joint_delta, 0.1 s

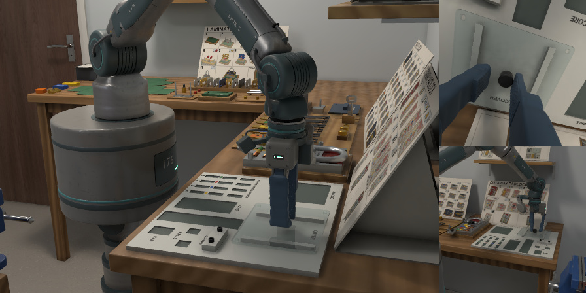R joints 36 53 75 0 52 -36, 574 -391 41, 0 1 -100, 0 100 1, 34. Torso joints 213. Base. Camera 748 -1232 423, -32 90 -29, 95 32 -3

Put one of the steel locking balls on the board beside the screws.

R500485502500513500500 B500500500
